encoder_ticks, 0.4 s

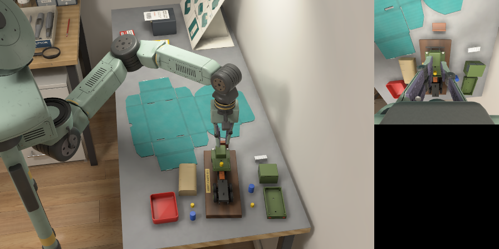R joints -32 107 83 96 72 95 52, 711 -162 124, 0 0 -100, 88 -47 0, 18. Torso joints 600. Base. Camera 145 -1025 1183, 33 64 -69, 88 -47 -2
1686,3265,2992,3139,2868,3129,2641,18,600,0,0,2048

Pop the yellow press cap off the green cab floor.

1742,3262,3009,3182,2872,3099,2544,18,600,0,0,2048
